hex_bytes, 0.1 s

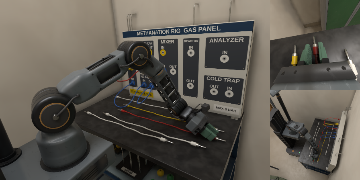R 287 463 609, 67 53 -53, -62 0 -78, 22. Base. Camera 485, -3 35 94, 100 10 0

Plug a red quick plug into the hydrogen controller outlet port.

800800800800800800FF2800800800
